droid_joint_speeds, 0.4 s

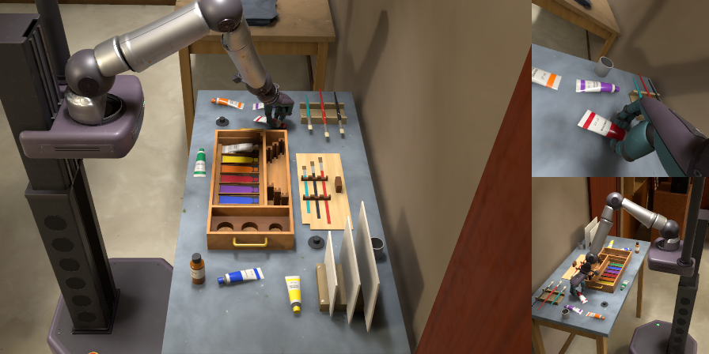R joints -7 65 26 94 2 -6 -42, 525 301 29, -1 0 -100, 61 79 0, 22, tips 15 26 124, 24 64 126, 6 64 125, -10 41 58, -21 40 54. Torso joints 821. Base. Camera 446 -1165 1108, 3 74 -67, 100 -2 2

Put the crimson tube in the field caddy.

[-0.25, -0.68, -0.46, 0.01, -0.09, 1.29, 0.04, 0.92, 0.000, 0.000, 0.000, 0.000, 0.000, 0.000, 0.000, 0.000, 0.000, 0.000, 0.000, -0.003, -0.001, 0.003, -0.005, 0.000, 0.000, 0.000, 0.000]
